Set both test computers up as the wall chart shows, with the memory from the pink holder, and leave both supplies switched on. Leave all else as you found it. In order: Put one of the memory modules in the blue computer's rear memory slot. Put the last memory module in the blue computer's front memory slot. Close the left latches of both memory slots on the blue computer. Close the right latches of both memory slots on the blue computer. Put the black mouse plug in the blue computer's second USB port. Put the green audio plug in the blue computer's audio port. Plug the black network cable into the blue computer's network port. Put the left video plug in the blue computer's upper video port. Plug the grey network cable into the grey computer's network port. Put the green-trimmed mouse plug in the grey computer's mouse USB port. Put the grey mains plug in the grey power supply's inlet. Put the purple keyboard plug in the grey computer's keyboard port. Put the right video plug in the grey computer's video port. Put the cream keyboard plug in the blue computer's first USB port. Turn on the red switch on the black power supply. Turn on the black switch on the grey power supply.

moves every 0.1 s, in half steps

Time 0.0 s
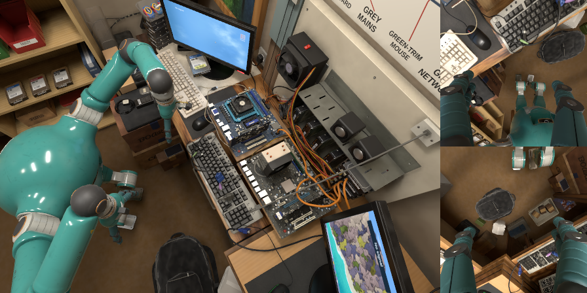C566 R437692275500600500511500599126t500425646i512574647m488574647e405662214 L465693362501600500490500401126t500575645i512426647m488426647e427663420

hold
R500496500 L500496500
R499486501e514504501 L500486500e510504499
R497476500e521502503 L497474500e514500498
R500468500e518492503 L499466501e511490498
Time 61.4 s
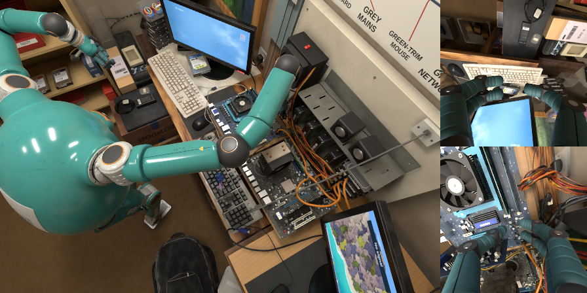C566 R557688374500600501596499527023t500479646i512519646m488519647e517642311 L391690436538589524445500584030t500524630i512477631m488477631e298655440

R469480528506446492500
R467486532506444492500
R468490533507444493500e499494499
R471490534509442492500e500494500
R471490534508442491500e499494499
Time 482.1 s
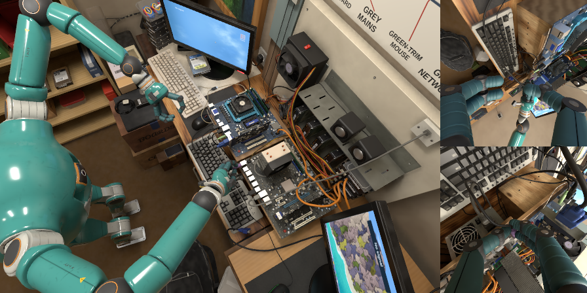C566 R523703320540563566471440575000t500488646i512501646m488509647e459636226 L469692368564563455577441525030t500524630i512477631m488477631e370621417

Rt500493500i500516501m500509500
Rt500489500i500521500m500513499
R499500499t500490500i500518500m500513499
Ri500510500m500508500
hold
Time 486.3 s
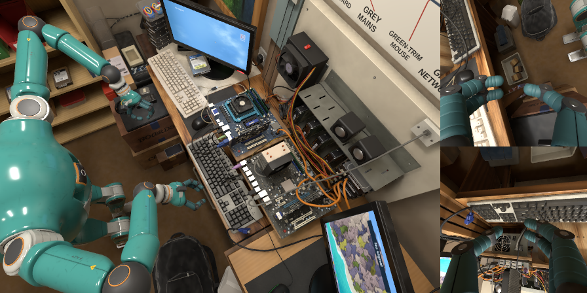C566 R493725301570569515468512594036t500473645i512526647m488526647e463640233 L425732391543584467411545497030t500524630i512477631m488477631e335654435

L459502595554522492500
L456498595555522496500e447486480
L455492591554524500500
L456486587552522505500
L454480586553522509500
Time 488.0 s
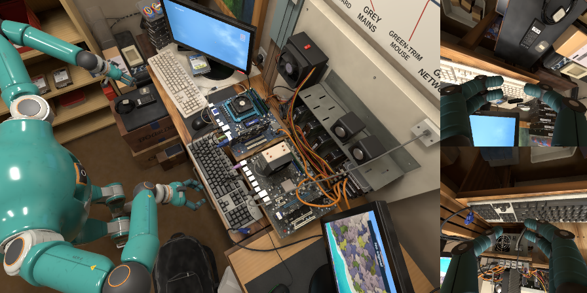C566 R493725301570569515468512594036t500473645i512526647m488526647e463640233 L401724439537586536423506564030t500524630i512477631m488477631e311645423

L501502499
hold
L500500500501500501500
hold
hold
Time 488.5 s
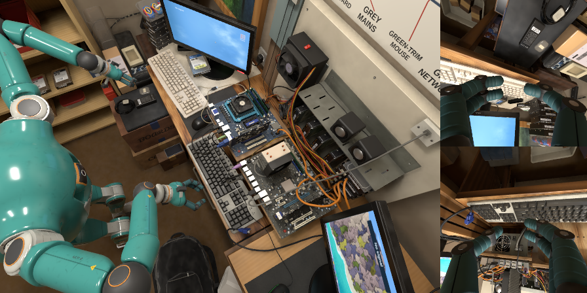C566 R493725301570569515468512594036t500473645i512526647m488526647e463640233 L402724439536586537423505564030t500524630i512477631m488477631e311645424

R500494500e504512489 L500494500e503484497
R500476503e508534466 L500478500500500497500e510448491
R501458501501500499500e507542454 L501460501e516418488
R501450499e500538455 L500452500e518414490
R501456499e495536464 L500456500e516426494
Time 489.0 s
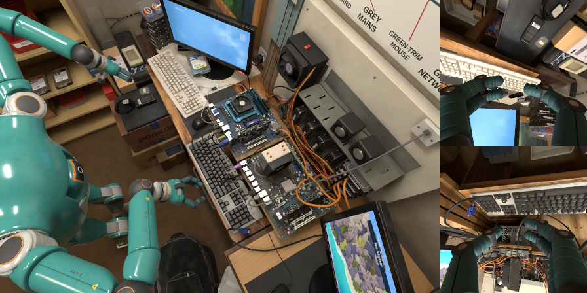C566 R493716301571569515469512594036t500473645i512526647m488526647e464648224 L402716439537585537423506564030t500524630i512477631m488477631e314630421

R500472500e493542474 L500472500e517444501
R499494501e496560480 L499494499500500503500e521464503
R500510500e498554489 L499506499e516484500
R500510500499500501500e502528496
L499498501
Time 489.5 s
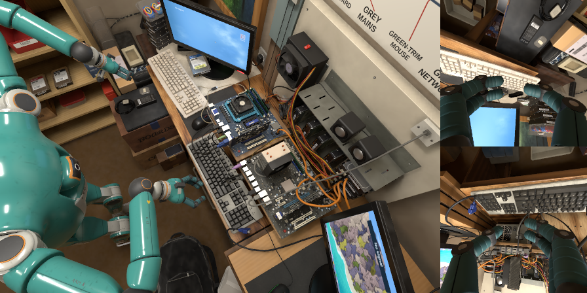C566 R493714301570570514469512594036t500473645i512526647m488526647e463659220 L402713439536586537423505564030t500524630i512477631m488477631e318622421

hold
hold
B502503495
B508510484
R501500501 B516518472
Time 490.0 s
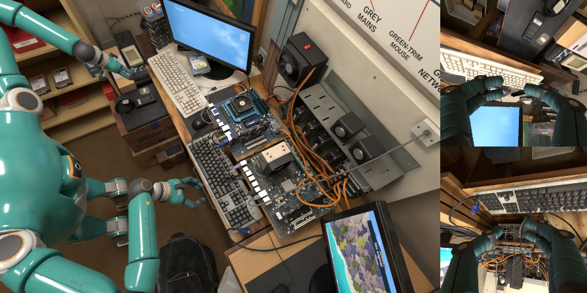C566 R494714299571569512472512595036t500473645i512526647m488526647e462659220 L407712440538585536425505566030t500524630i512477631m488477631e321622424

B522524463
B524527459
B523526460
B519521466
B513514477
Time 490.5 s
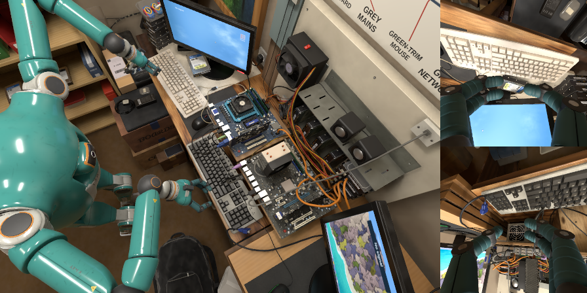C566 R500714296572570503484512598036t500473645i512526647m488526647e457659220 L433713447542586530435505575030t500524630i512477631m488477631e347622443

B506506489
B508503488
B519506474
B532510456
B541513446
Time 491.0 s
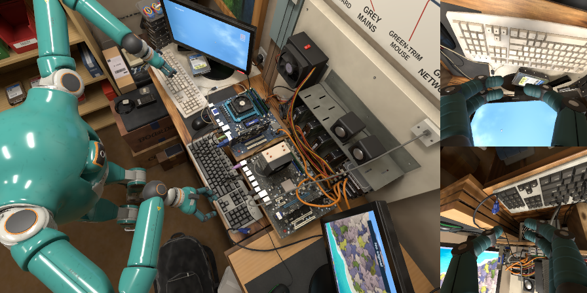C566 R507714286572569494496512599036t500473645i512526647m488526647e456659217 L457713444545586525444505582030t500524630i512477631m488477631e367622449

L508504503499500501500 B541513447
B532511457
B518506475
hold
hold
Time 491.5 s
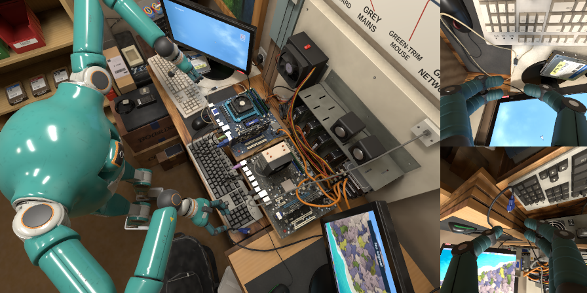C566 R515714275571570487507512599036t500473645i512526647m488526647e456659212 L482713438547586520453505588030t500524630i512477631m488477631e398622453

hold
hold
L503502500
hold
hold
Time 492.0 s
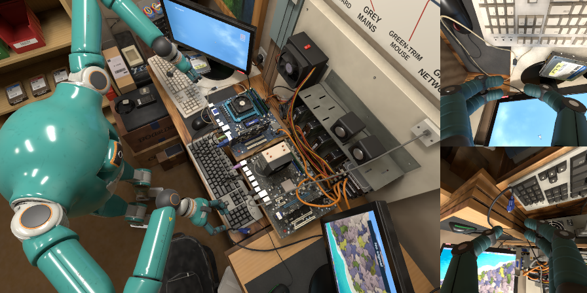C566 R514714276571570487506512599036t500473645i512526647m488526647e456659212 L482713438547586520453506588030t500524630i512477631m488477631e397622453

R507510499500502503500t500502500i500498500m500498500
R519524497500502506500t500506499i500495499m500495499
R533544495498504510500t500502500i500498500m500498500
R544556493496506514500t500508498i500494499m500494499
R546562492496506514500t500499500i500501500m500501500
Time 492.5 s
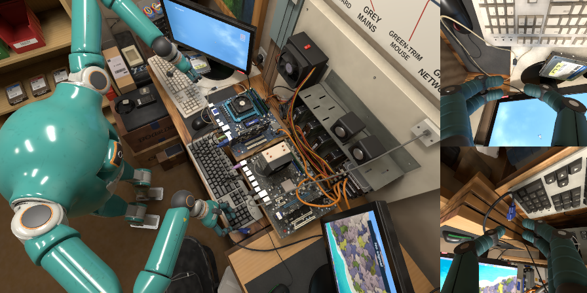C566 R521723274565574483509514599028t500477645i512522646m488522646e459663215 L482713438547586520453506588030t500524630i512477631m488477631e397622453

R543558491496504511500t500498501
R535550488
R529540488500502503500
R523532490
R520528490
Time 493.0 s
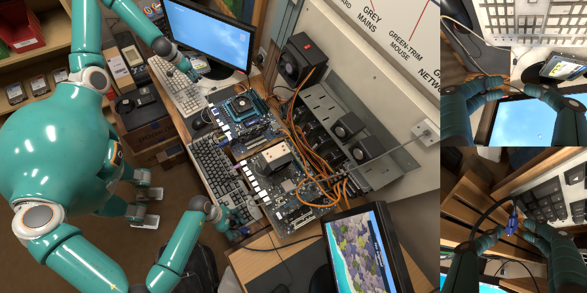C566 R531737271560578481511516598031t500476646i512524646m488523646e461669219 L482713438547586520453506588030t500524630i512477631m488477631e397622453

R517524493
R516520494
R513516494
R510512496e504500504
R504508499
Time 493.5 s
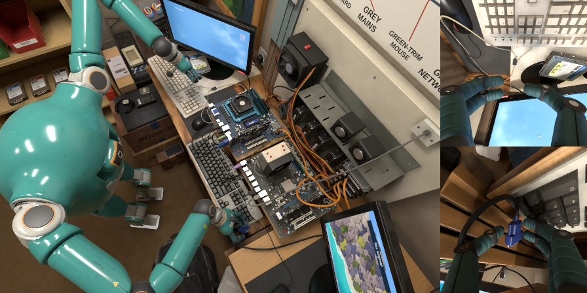C566 R534741270560578481510516598031t500476646i512524646m488523646e462671221 L482713438547586520453505588030t500524630i512477631m488477631e397622453

R501502499
hold
hold
R500496503
R500494503t500505500i500497501m500497501
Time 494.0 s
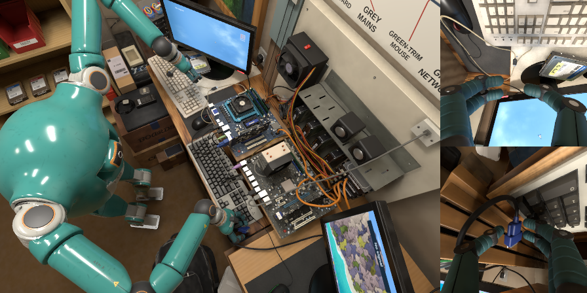C566 R534741270560578481511516598031t500476646i512524646m488523646e462671221 L482713438547586520453506588030t500524630i512477631m488477631e397622453

Rt500513500i500489501m500489501
R500498500i500488500m500489500
Rt500506500i500494500m500494500
Rt500502499i500497499
Rt500517492i500486494m500487495
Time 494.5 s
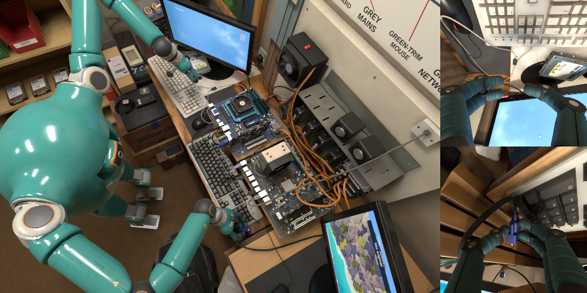C566 R534741270560578481510516598014t500485646i512517648m488516647e462671221 L482713438547586520453506588030t500524630i512477631m488477631e397622453

Rt500529484i500476489m500477490
Rt500533479i500472486m500473486
Rt500530482i500473487m500473487
Rt500528483i500474487m500474487
Rt500523487i500478490m500478490
Rt500520490i500481492m500481492
hold
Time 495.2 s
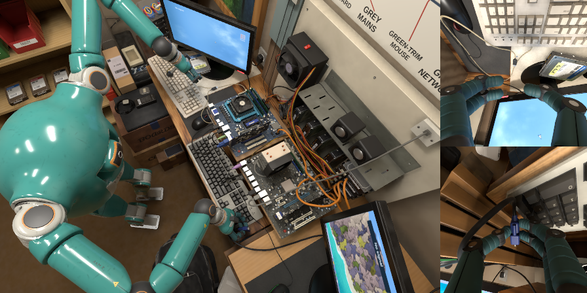C566 R534741270560578481510516598009t500489644i512515647m488515647e462671221 L482713438547586520453506588030t500524630i512477631m488477631e397622453

hold
R500498500
hold
hold
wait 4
R499496501
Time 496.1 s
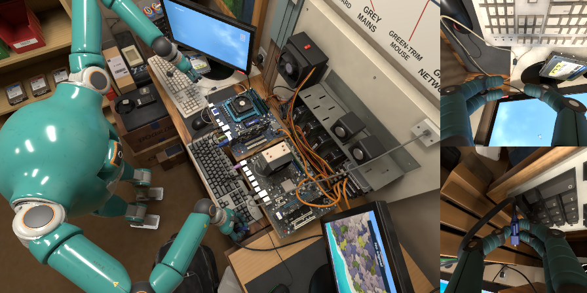C566 R534740270560578481510516598009t500489644i512515647m488515647e462671221 L482713438547586520453506588030t500524630i512477631m488477631e397622453

R496490501
R494482502
R491474502
R491472502
R491474502
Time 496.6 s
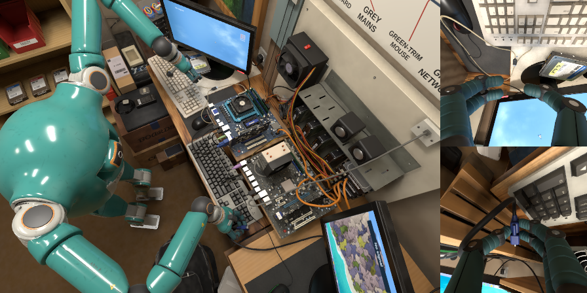C566 R532734270560578481510516598009t500489644i512515647m488515647e462668220 L482713438547586520453506588030t500524630i512477631m488477631e397622453

R494480502
R496486501
R497492500
hold
hold
hold
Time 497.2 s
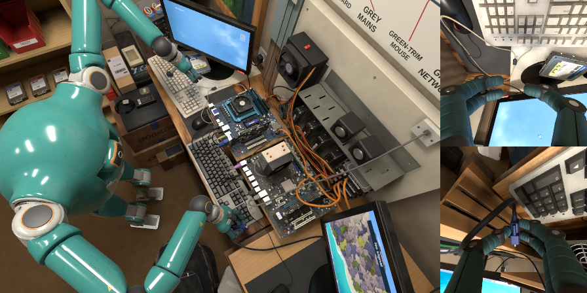C566 R531732271560578481510516598009t500489644i512515647m488515647e461666219 L482713438547586520453506588030t500524630i512477631m488477631e397622453

R500492500498498504500
R500478500498494510500
R500458500498488515500
R500444500497482524500
R503432497495476531500
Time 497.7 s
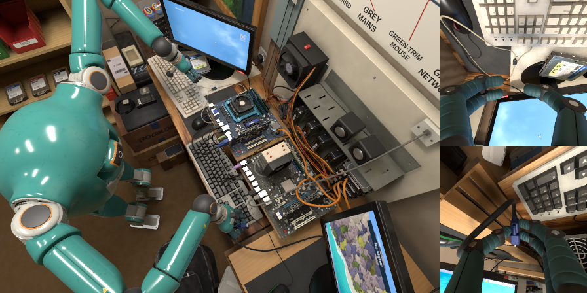C566 R531724271551584484500519598009t500489644i512515647m488515647e461660218 L482713438547586520453506588030t500524630i512477631m488477631e397622453

R506422498495472537500
R506418498498470540500
R507418499499468541500t500522488i500479491m500479490e512454529
R509426498501468537500t500520490i500481492m500481492e516462536
R509436498502470533500t500522488i500479491m500479491
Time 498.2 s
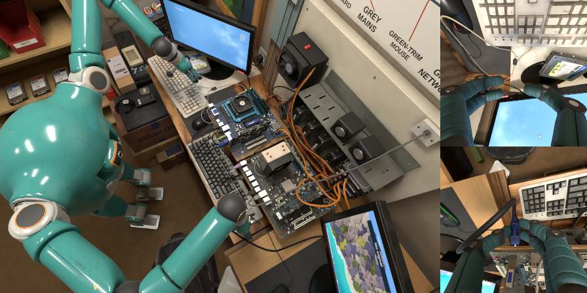C566 R532702270522597494466514593009t500489644i512515647m488515647e464648224 L482713438547586520453506588030t500524630i512477631m488477631e397622453

R507452499501478526500t500525486i500477489m500477489
R504468499499484517500t500524487i500478490
R501484499499492508500t500519490i500482492m500481492
hold
hold
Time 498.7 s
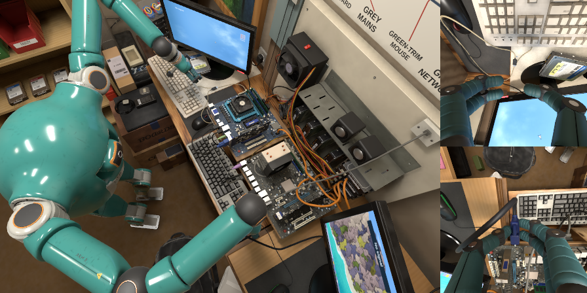C566 R533695270508600497453506588009t500489644i512515647m488515647e466645230 L482713438547586520453506588030t500524630i512477631m488477631e397622453

Ri500481492
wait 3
B503500500
B506500500
B505500500
hold
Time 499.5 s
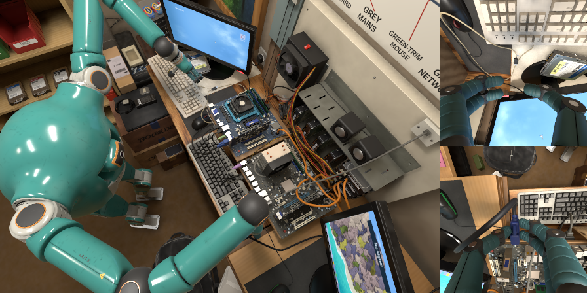C566 R534695270508600497453507588009t500489644i512515647m488515647e468645230 L483713438547586520453506588030t500524630i512477631m488477631e399622453

hold
hold
hold
hold
hold
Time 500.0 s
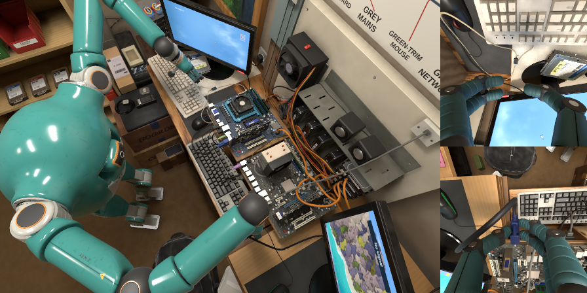C566 R534695270508600497453507588009t500489644i512515647m488515647e468645230 L483713438547586520453506588030t500524630i512477631m488477631e399622453

hold
hold
hold
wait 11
R510500499
R521500500500498497500
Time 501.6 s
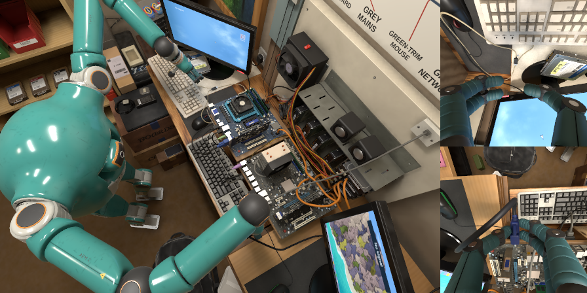C566 R535695270508600497453507588009t500489644i512515647m488515647e468645231 L483713438547586520453506588030t500524630i512477631m488477631e399622453

R535500501498498494500
R545500500499498493500
R548500503499496493500
R543500507
R533500511
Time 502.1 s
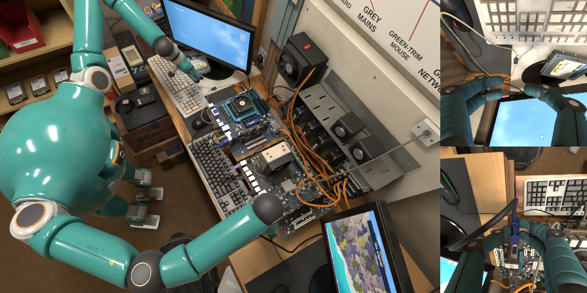C566 R545695270513599496451509587009t500489644i512515647m488515647e472646240 L483713438547586520453506588030t500524630i512477631m488477631e399622453

R522500510499500499500
hold
hold
hold
R500500500
